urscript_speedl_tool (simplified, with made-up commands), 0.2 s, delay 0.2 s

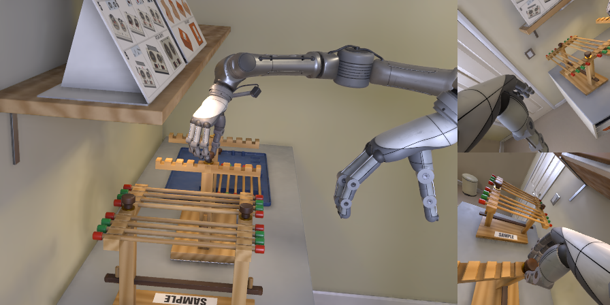R -24 446 1351, 0 100 0, -56 0 -83, 25, tips 15 29 134, 25 70 136, 7 71 135, -11 71 132. L 244 295 699, 0 100 0, 100 0 -7, 104, tips 9 10 133, 25 -112 135, 6 -113 135, -11 -113 131. Base. Camera 755, 2 31 95, 100 -6 0

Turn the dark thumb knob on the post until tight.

right: speedl(in_tool([0.003, -0.004, -0.001, 0.00, 0.01, 1.43]), a=5)
right: rq_move(241)
right: set_thumb([0.016, 0.116, -0.049])
right: set_index([-0.004, -0.065, -0.025])
right: set_middle([-0.003, -0.035, -0.012])
right: set_ring([0.000, 0.000, 0.000])
left: speedl(in_tool([0.002, 0.000, 0.000, 0.00, 0.00, 0.00]), a=5)
left: rq_move(0)
left: set_thumb([0.000, 0.000, 0.000])
left: set_index([0.000, 0.000, 0.000])
left: set_middle([0.000, 0.000, 0.000])
left: set_ring([0.000, 0.000, 0.000])
set_base([0.000, 0.000, 0.00])
